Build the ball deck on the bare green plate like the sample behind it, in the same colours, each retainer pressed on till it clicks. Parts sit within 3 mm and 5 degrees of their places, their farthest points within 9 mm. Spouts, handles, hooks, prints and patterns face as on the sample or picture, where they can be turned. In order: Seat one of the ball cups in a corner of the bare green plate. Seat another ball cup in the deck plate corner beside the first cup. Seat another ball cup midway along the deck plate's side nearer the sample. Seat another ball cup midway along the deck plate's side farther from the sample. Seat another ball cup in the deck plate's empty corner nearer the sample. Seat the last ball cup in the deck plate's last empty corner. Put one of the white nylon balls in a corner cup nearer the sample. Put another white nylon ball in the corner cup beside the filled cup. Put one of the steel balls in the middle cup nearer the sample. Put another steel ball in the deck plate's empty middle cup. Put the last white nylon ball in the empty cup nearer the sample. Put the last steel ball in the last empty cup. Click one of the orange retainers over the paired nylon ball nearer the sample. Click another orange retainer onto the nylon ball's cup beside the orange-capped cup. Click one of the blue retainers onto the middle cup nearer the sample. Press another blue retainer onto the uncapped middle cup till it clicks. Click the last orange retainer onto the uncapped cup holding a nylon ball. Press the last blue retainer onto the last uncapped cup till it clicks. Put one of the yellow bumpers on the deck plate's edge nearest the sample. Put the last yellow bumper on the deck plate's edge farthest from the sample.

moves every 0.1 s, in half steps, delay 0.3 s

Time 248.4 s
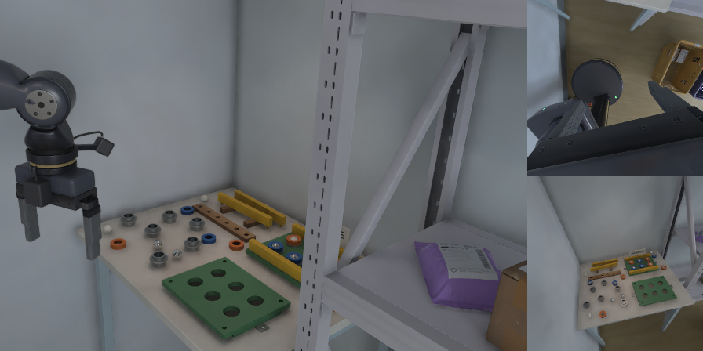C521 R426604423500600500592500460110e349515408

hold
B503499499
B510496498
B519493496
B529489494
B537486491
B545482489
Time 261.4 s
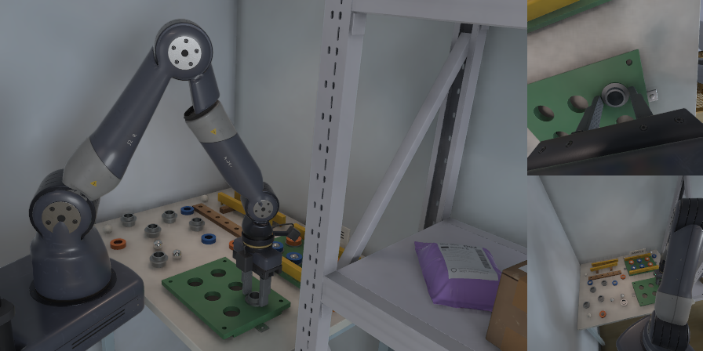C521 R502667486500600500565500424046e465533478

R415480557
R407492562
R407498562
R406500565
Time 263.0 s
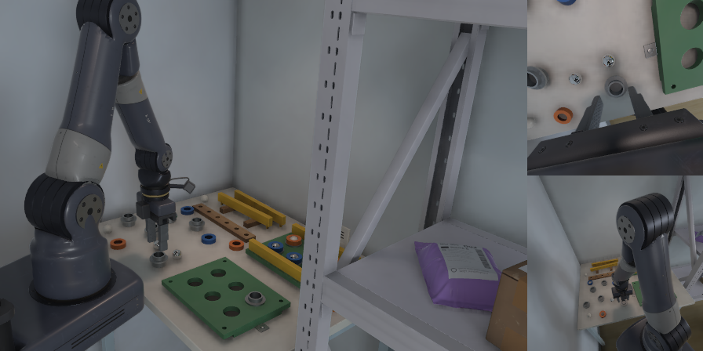C521 R441661527500600499565499424046e428523501

hold
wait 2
R503500498
hold
hold
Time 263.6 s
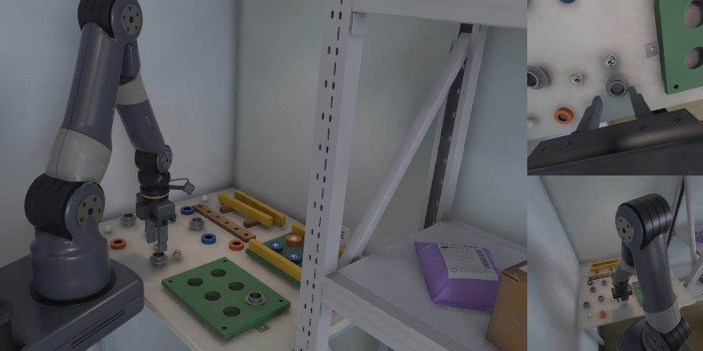C521 R440661528500600500565500424046e428523502

R500500500
hold
R502502499
R502518496
R504534495
R505532497
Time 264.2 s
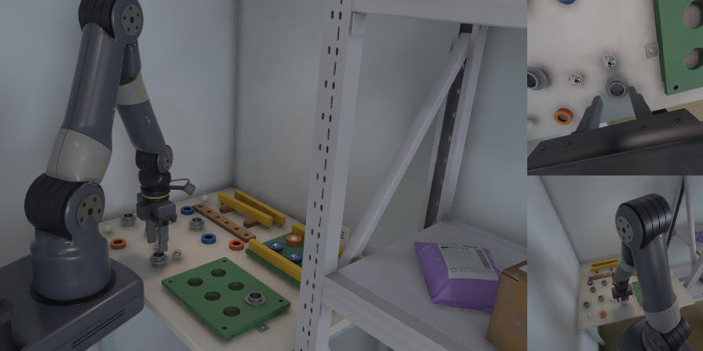C521 R441661528500600500565500424046e428523502

R502522499
R499512498
hold
hold
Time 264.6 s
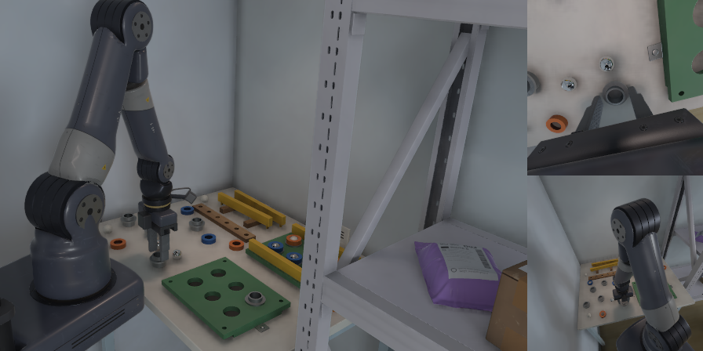C521 R441667527500600499565500424046e432527507

R502498499
R502498499502500499460
R502500499502500499460
R499500498500500500460
R499500498500500500464
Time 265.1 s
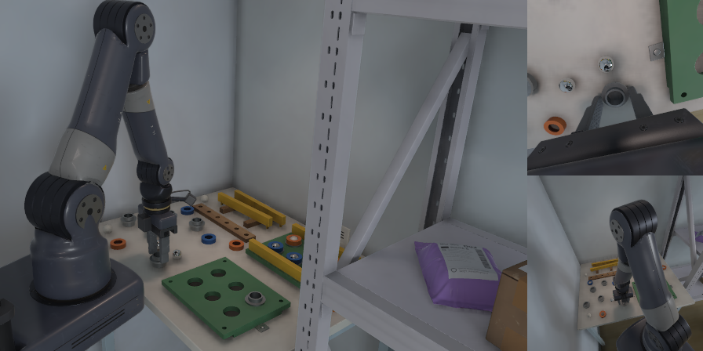C521 R441668527500600499565500424046e433528509

hold
hold
R502494499
R507472493
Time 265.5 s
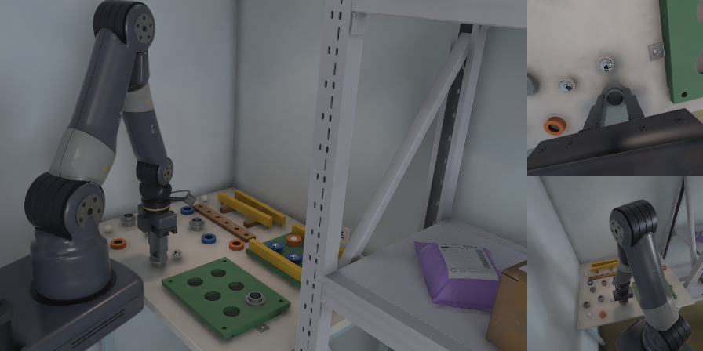C521 R441668527501600500565500424031e432528509

R517448482
R537442458
R557452438
R568472426
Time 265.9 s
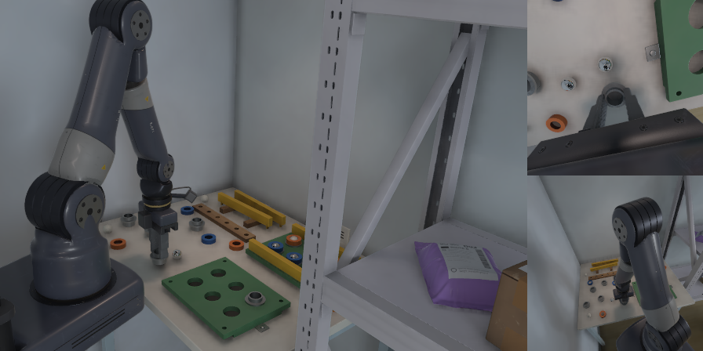C521 R442665526501600500565500424031e432526506

R574488419
R575496418
R575500418
R575500418
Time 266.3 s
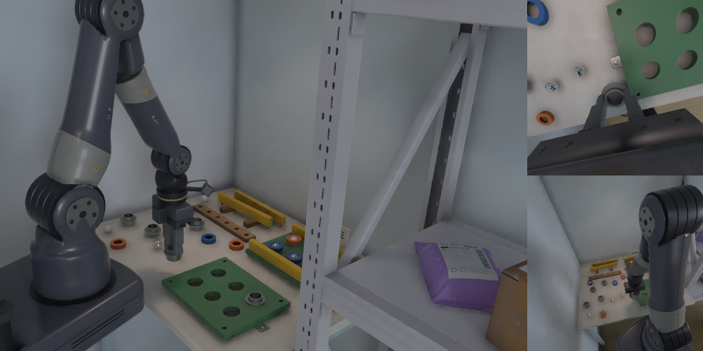C521 R455656513500600501565501424031e431520490

R575500418497500499500
R575502418
R575506421
R568514426
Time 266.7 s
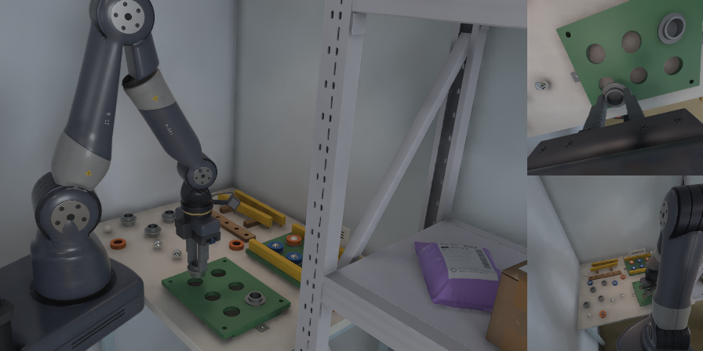C521 R471656495500600501565501424031e438520481

R560520436
R538522460
R517520482
R504512495
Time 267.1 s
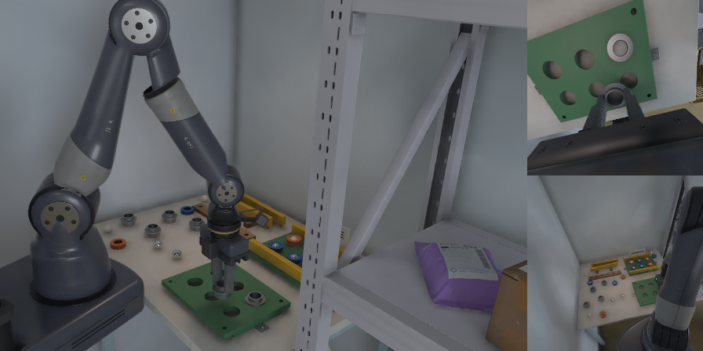C521 R486658479500600501565501424031e448523474

hold
hold
hold
hold
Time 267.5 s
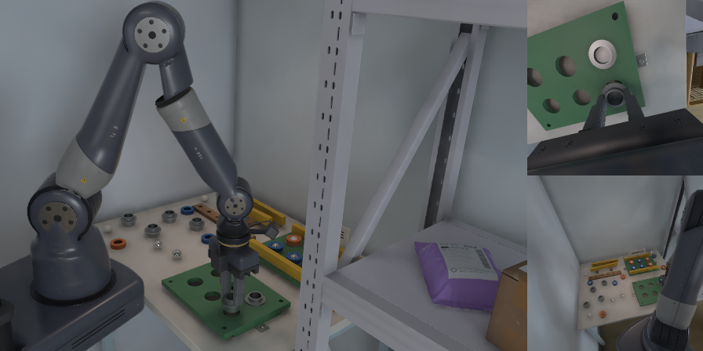C521 R490661475500600500565500424031e455526471

hold
hold
R498500501
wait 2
R500498500
R500502500
R500506500
R500510500
R498510501
R498512501
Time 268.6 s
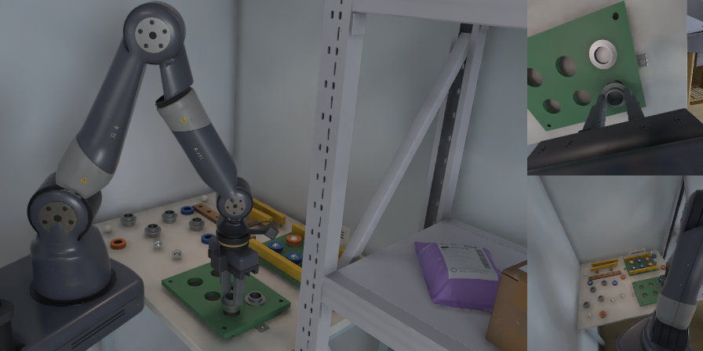C521 R490662475500600500565500424031e455526472

R500514500
R500516500
R499514498
R499510498
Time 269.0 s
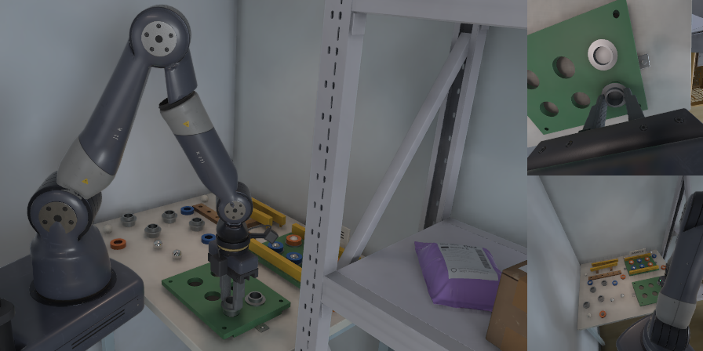C521 R490664475500600500565500424031e458528472

R500504500
hold
hold
R500502500500500500515
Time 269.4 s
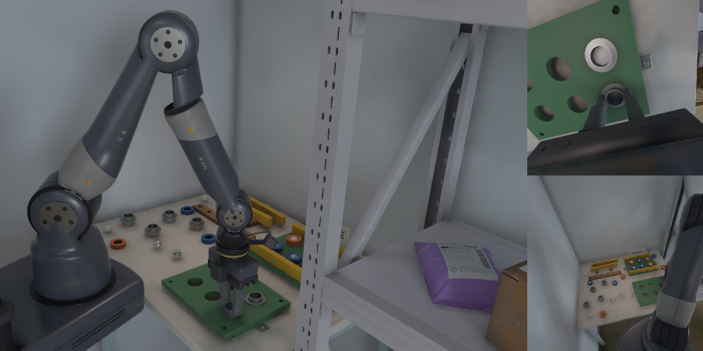C521 R490668475500600500565500424031e461530472

hold
hold
R498500501
R498496501
R497470502
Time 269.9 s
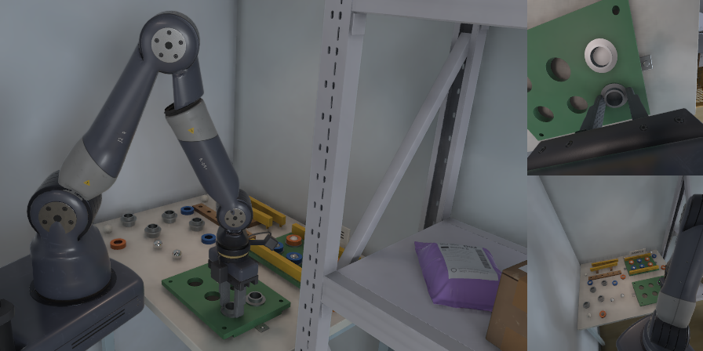C521 R490668475500600500565500424042e461530472

R495444511
R486448543
R475468582
R470486599
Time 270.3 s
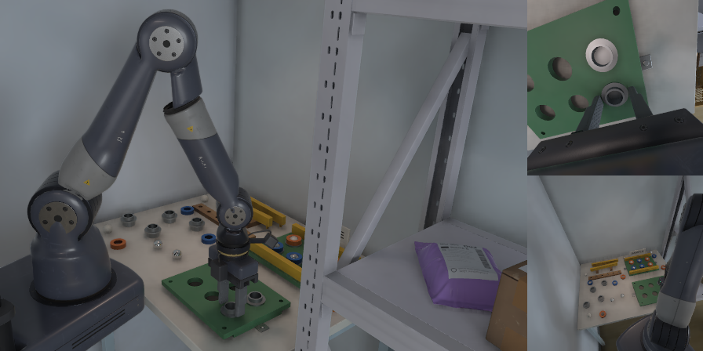C521 R490665476500600500565500424046e458528472

R468496603
R467500606
R467502606
R469502605
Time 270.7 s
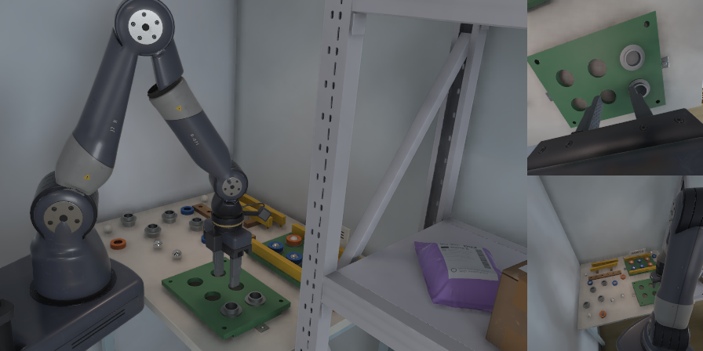C521 R485657490500600500565499424046e448523479

R470500607
R467500606
R469500605
R469500605
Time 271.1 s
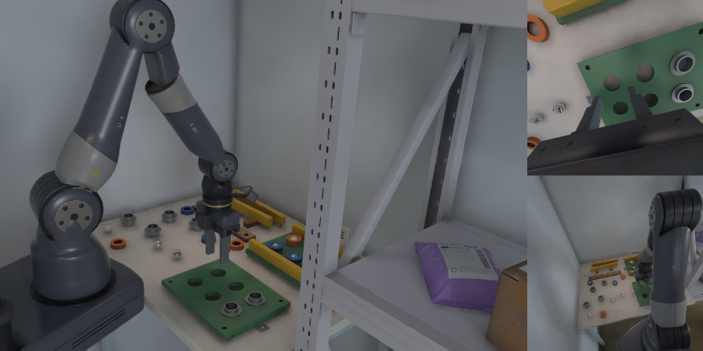C521 R478657513500600499565499424046e445525491

R469500605
R467500606
R469500605
R469502605
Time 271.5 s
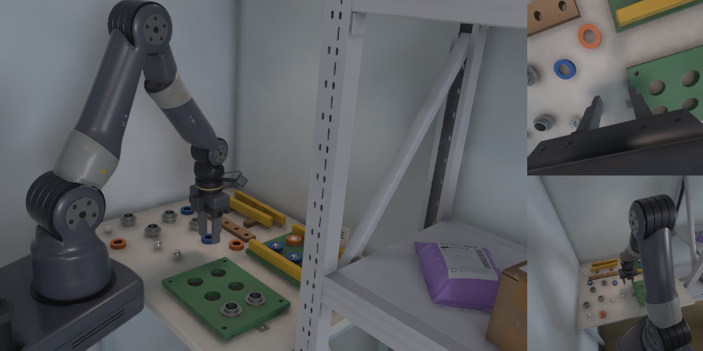C521 R471657536500600499565499424046e442527502

R470504602
R470508595
R475514584
R483516554
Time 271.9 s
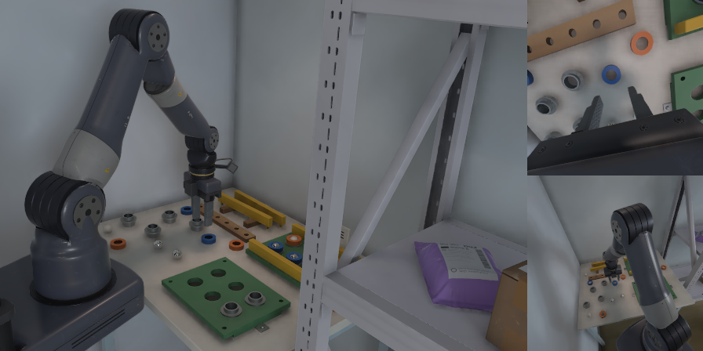C521 R464657560500600499565499424046e438533514

R492514524
R497508507
hold
hold
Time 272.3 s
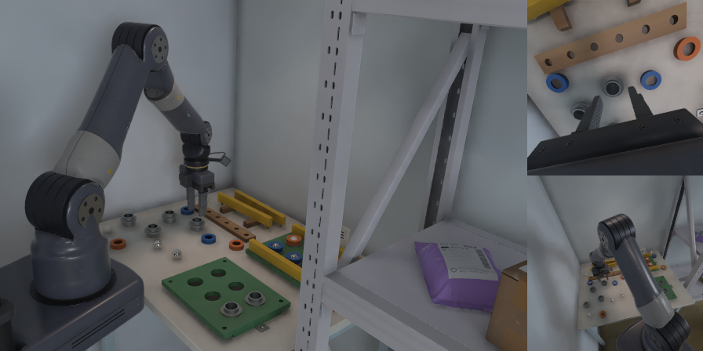C521 R459660577500600499565499424046e436540525

hold
hold
R502498496
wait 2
R501498497
